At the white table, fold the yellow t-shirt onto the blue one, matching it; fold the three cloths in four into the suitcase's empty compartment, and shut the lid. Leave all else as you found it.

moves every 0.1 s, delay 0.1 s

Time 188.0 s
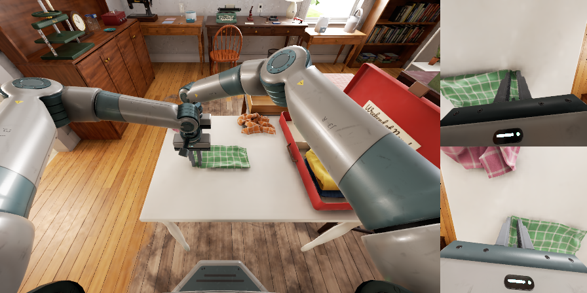C548 R476645378500600492600500500018e539542339 L477645355500600509400500500017e398554332 E500548

R506503499 L505502499
R506502499500500500496 L505502499500500499496
R507502499 L505502499
R506502499500500500497 L505502499500500500497
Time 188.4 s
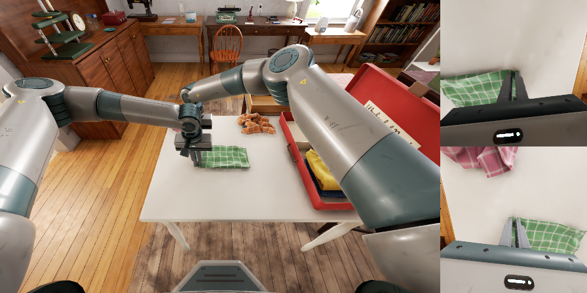C548 R477645378500600492600500500009e541541339 L478645355500600509400500500009e399554333 E500548

R506502499 L505502499
R506502499500500500505 L505502498500500500504
hold
hold
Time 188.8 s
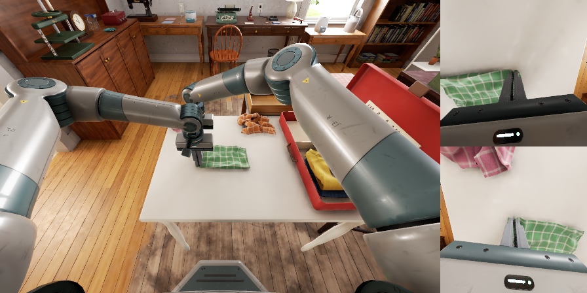C548 R479645378500600492600500500005e542541339 L479645355500600509400500500004e400554333 E500548

R503502499499500499495 L502502498500500500495
hold
hold
R501503499500500500500
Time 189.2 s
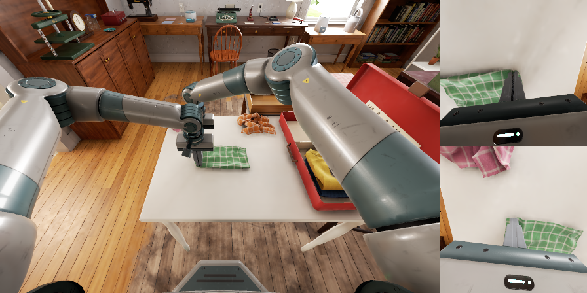C548 R479645378500600491600500500000e542541339 L479645355500600509400500500002e400554333 E500548

L501502499
hold
hold
R503495499500500501500 L503494499499500501500
R505487498500500503500 L505486499499500502500
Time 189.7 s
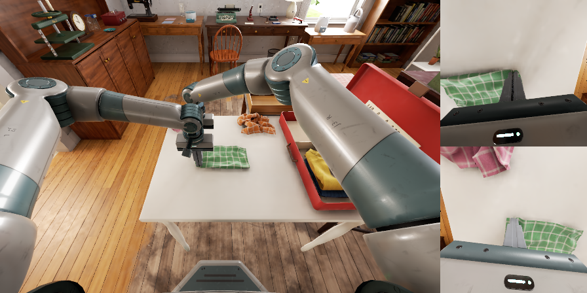C548 R479645378500600492600500500000e542541339 L479645355500600509400500500002e400554333 E500548

R507479499500500504500 L506479499500500504500
R507474499500500505500 L507475498500500505500
R505480498 L505480497
L503488499
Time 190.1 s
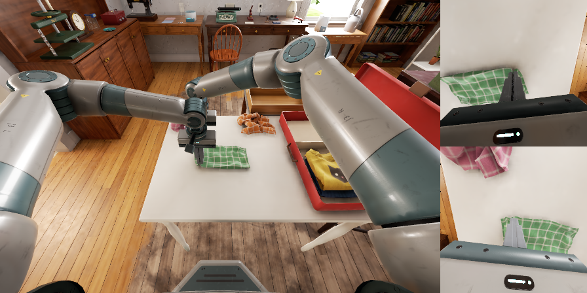C548 R481639377496600492600504500000e548536339 L481639355496600509400496500002e403550334 E500548

hold
hold
hold
hold
